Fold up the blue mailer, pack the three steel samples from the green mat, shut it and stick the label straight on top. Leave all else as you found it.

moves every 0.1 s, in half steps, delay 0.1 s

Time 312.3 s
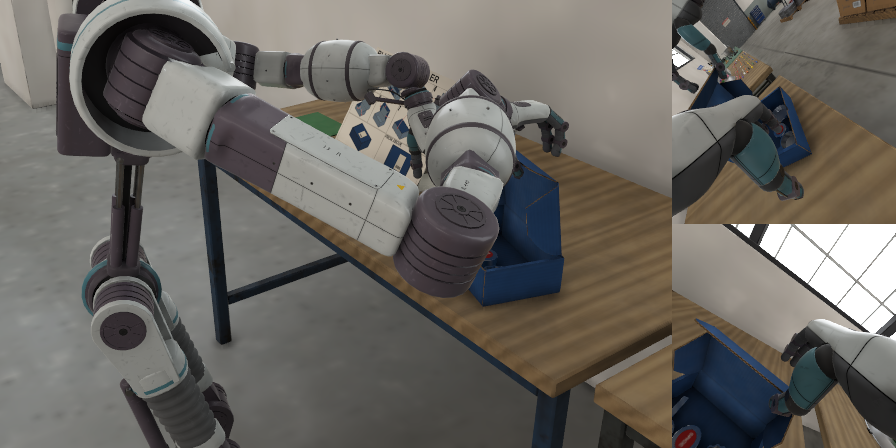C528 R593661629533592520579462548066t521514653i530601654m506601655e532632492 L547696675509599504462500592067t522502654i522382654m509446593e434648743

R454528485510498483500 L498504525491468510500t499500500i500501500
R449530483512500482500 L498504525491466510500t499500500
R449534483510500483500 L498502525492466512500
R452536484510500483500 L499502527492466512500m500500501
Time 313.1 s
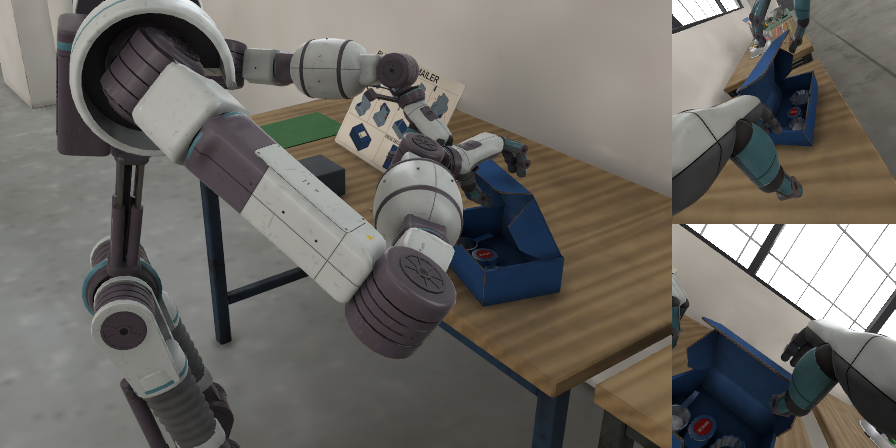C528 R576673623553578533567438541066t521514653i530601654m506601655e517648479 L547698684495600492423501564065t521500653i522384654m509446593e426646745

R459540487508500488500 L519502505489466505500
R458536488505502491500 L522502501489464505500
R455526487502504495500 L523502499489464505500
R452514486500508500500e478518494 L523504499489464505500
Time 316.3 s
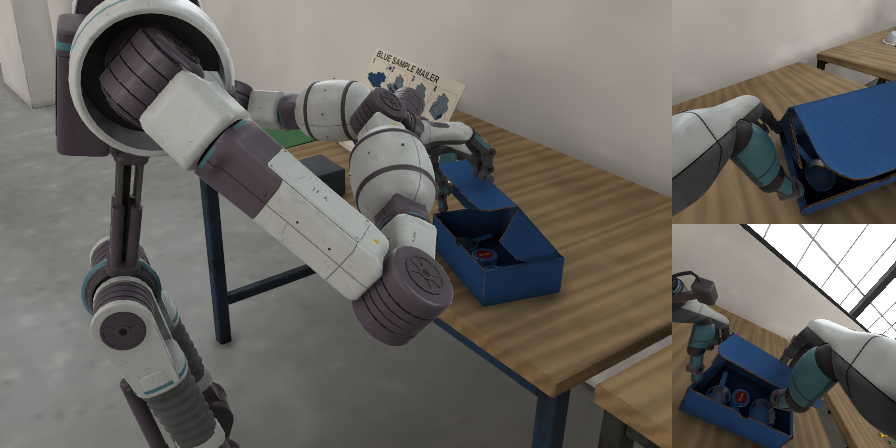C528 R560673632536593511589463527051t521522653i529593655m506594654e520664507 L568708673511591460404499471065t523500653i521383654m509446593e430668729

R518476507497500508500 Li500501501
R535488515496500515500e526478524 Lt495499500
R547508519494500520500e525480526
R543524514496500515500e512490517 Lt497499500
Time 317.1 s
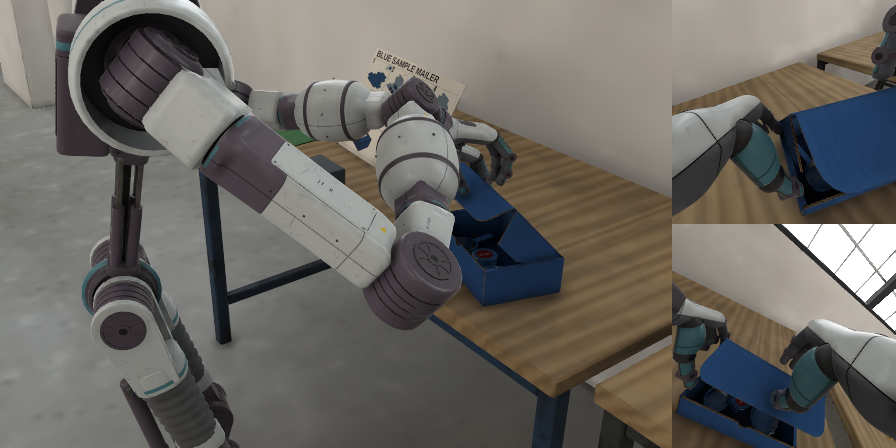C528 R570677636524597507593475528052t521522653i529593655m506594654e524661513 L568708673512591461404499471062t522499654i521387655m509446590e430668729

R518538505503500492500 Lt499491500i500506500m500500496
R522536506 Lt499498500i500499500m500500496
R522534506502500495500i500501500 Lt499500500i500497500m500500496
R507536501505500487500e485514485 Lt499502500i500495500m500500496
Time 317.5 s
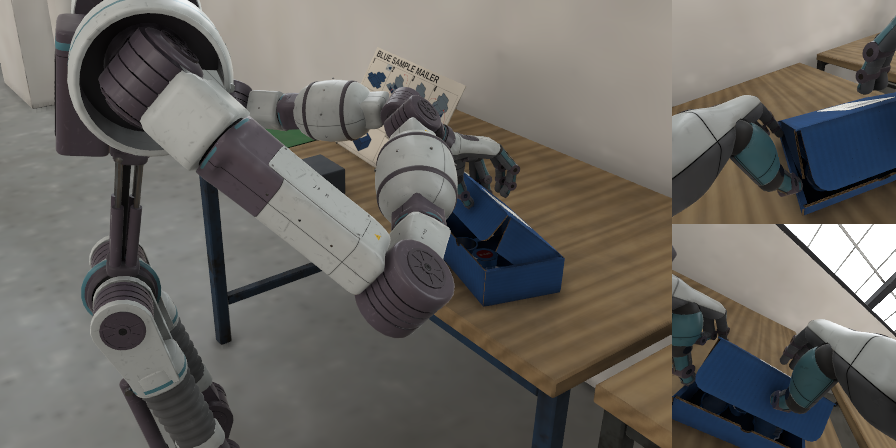C528 R573684637527596508592471527053t521520653i529593655m506594654e521664512 L568708673512591461404500471053t523494654i522393656m509446586e429668729

R489544496505500482500t501502500i500502500m500502500 Lt499503500m500499498
R485548496503500492500t502501500i500502500 Lt498503500i500494499m500499501
R493542499498500505500m500502500 Lt498504499m500500503
R500528500497500508500 Li500497499m500500504
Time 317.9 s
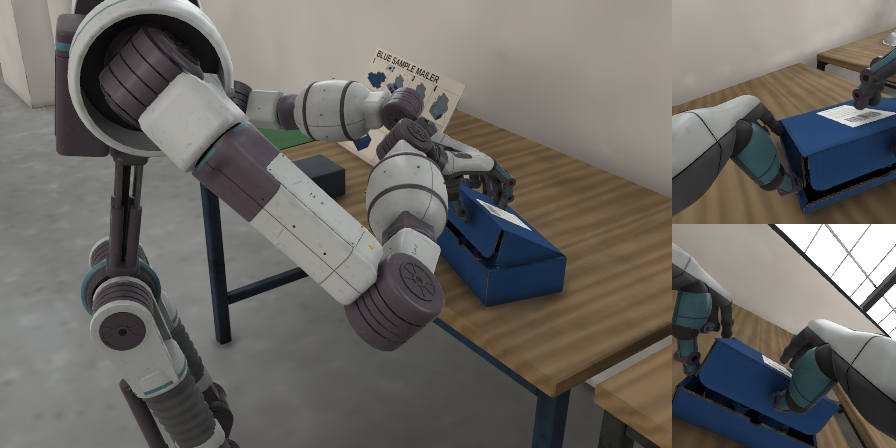C528 R571693637533594510590465527056t520519653i530596655m506596654e517668509 L568708673512591461404500471057t523494654i522388655m509445584e429668729

Lm500500504
R503504501501500502500t502503500 Lt499503500m500500503
Li500498500m500500503
Rt503504500
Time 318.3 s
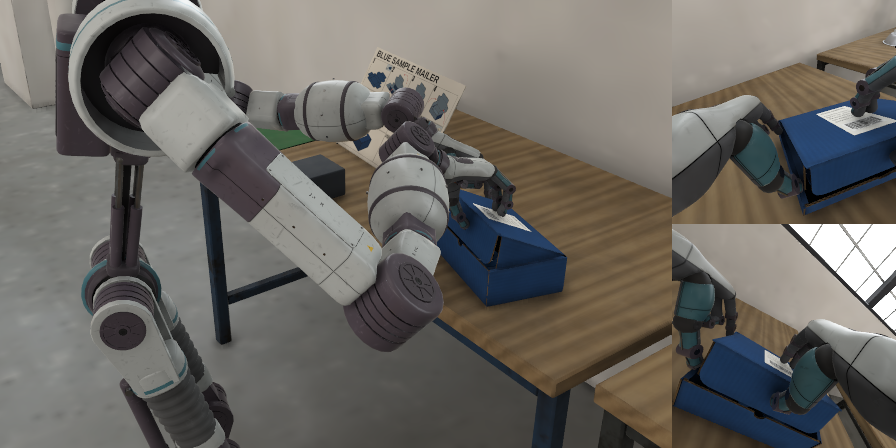C528 R571695637530595509591469527058t520518653i530596655m506596654e517668510 L569708673512591461404500471059t523496654i522386655m509446588e430668729

R501502502501500497500t502503500i500499500 Lt498504500m500500502
R498510496502498490500t501505500i500496500m500499500 L497514497
R495520493505496482500t501503500i500500499 L497516497
R492524492505496482500i500501500e480512474
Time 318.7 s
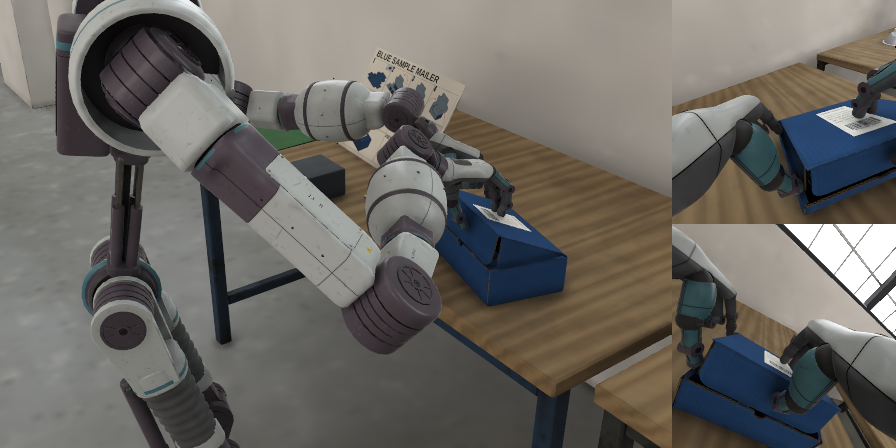C528 R571696636534594510589465528056t521518653i530594655m506596654e516669509 L568708673512591461404500471061t523497654i522385655m509446591e430668729

R491524495505498487500t501501500i500504500m500502500e483510481 Lm500500501
R495516498501500497500i500503500
R497510497497500508500m500502500
R497504497496500515500t500498500i500503500m500503500
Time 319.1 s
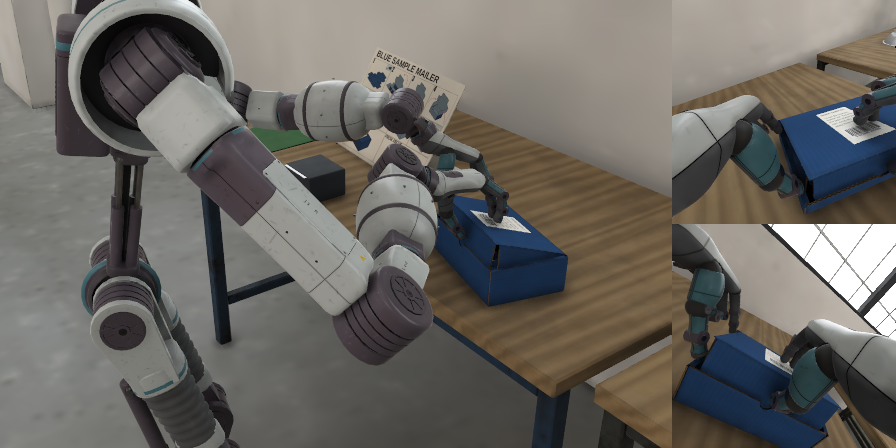C528 R569700635539591513587459528058t522519653i530597655m506597654e513671505 L568708673512591461404500471062t523498654i522385655m509446591e429668729

R494506496494500516500t500498500i500501500m500501500
R492510497496500515500t500495500i500504500m500504500
R490516498497500512500t500498500i500501500m500501500
R490520498t500497500i500503500m500503500
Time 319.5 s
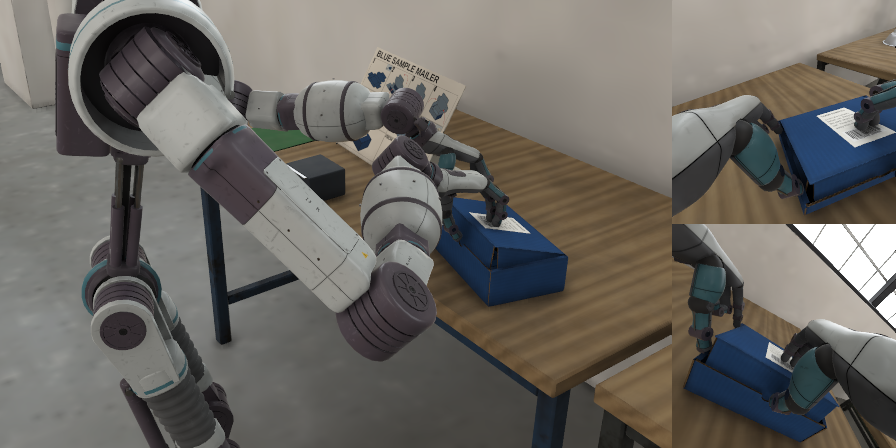C528 R567701634529595510590469530065t522516653i530600655m506602654e514670506 L568708673512591461404500471062t523498654i522385655m509446592e429668729

R493524499t500498500
R495526498
R496526500501500497500
R497526499501500493500e490506491
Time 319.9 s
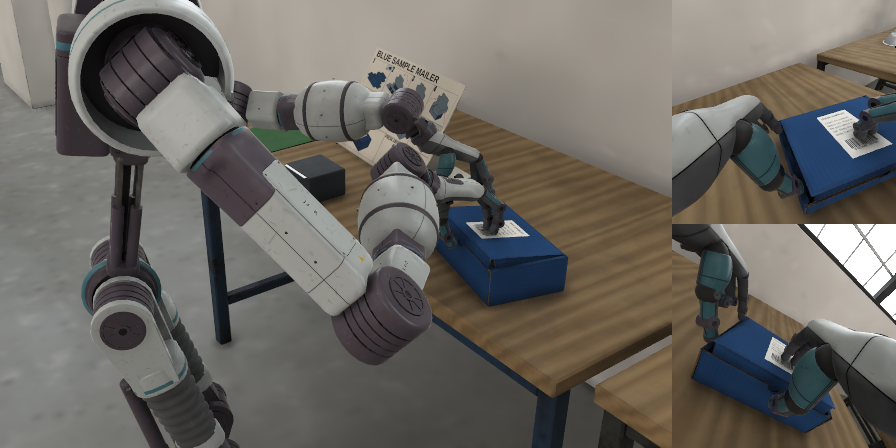C528 R565706634528596509591471530069t521514653i530602655m506604654e512671506 L568708673512591461404500471062t523498654i522385655m509446592e429668729

R498524501502498490500m500499500
R500522500505500491500m500498500
R500522500503500492500
R500516500
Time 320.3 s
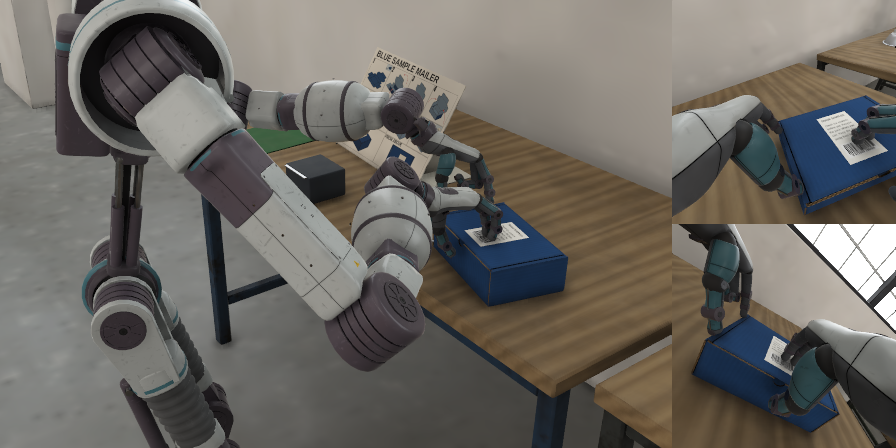C528 R565710634534593511589464529069t522513653i530602655m506604654e510673504 L568708673512591461404500471062t523498654i522385655m509446592e429668729

Rm501497500
hold
Lm500500499
L498514496t499501499
R501498502m500496501 L499508498
R501488502 L500498500
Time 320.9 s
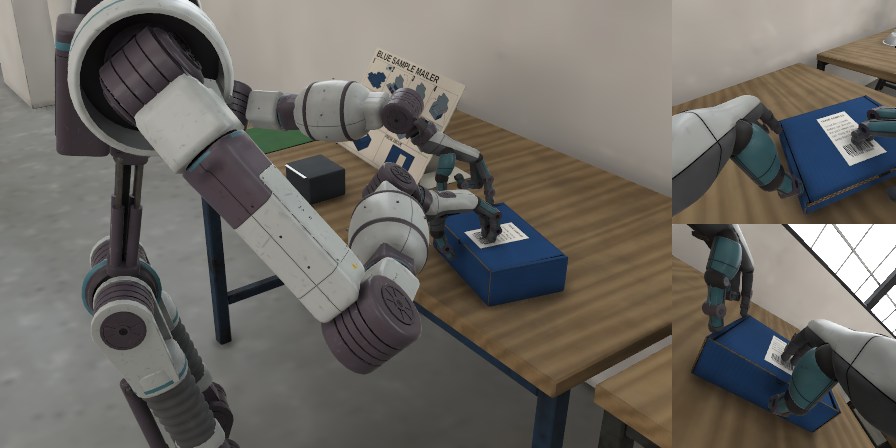C528 R565711634536593512588462529069t522513653i530602655m506604654e509674504 L568708673512591461404500471062t523498654i522385655m509446591e429668729

R498468501m500496500 L499484503
R494450496t500498500i500502500m500501500e515482494 L499468507t499501500
R491440489500498500500t500495500i500505500m500507500e516476487 L493452514t499502500i500499500m500500502
R492444477500496500500t500492500i500508500m500511500e513474475 L484446518503502503500
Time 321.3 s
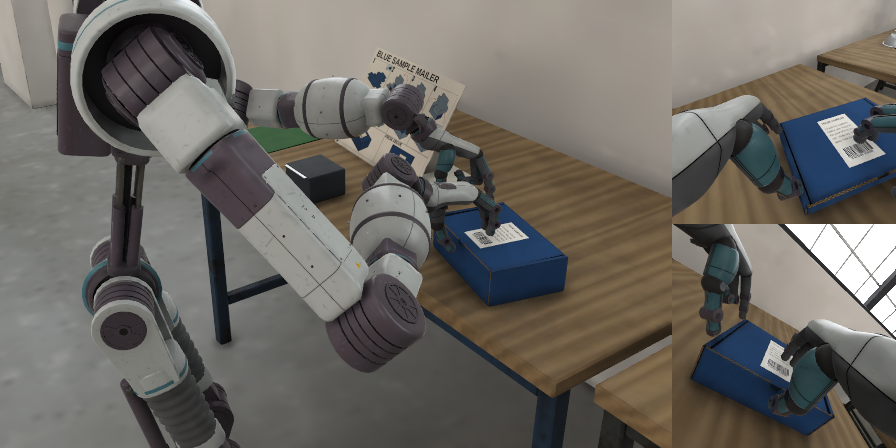C528 R564705634536593512588463529068t522513653i530603655m506601655e510673504 L568705674512591461404500471063t522499653i522385655m509446591e429667730

R500446459501492502500t500490500i500510500m500512500e509464450 L468440522510506502500t500503500i500498500
R505448441499488503500t500489500i500511500m500511500e507452425 L456438524515510504500i500498500
R509452424499484503500i500507500e501440406 L444440527519512505500
R509456415499482503500e491430395 L437440525520512506500
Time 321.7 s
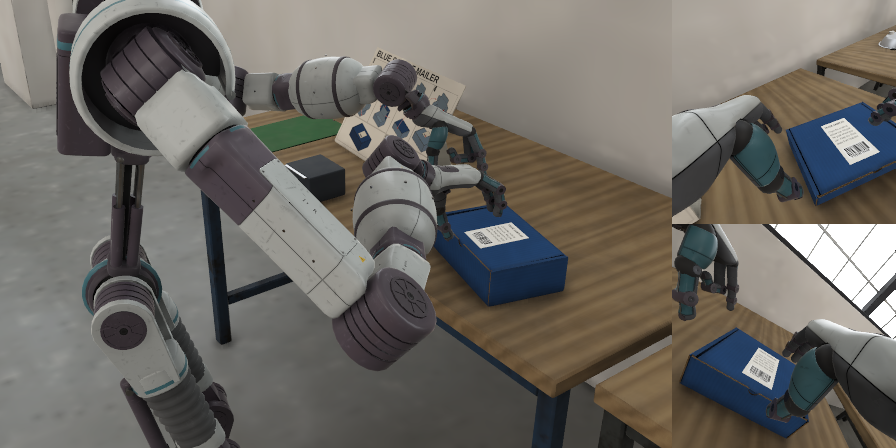C528 R564693626535593513586463534092t521502653i530615655m506615655e513665494 L562692679510594466403501474068t521502653i522382655m509446593e427660737

R514452411499482503500e486422393 L433438527523514508500
R512452412500482504500e481416395 L439442524522514506500
R512456412500482504500e475414397 L459468516513508505500
R513456420499482503500e473416407
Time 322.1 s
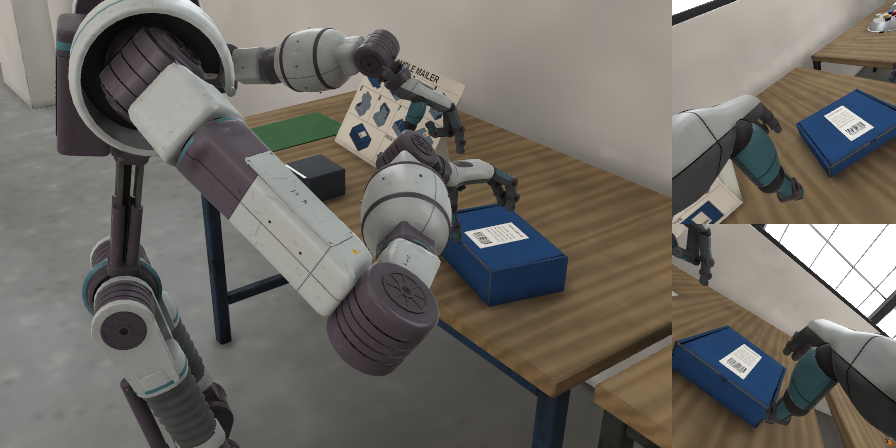C528 R566683608531593517582464545100t521498653i530618655m506618655e510649472 L549680685505598481401501483068t522503653i522382655m509446593e421648746

R510474448
R505490481501496502500
R500502500
hold
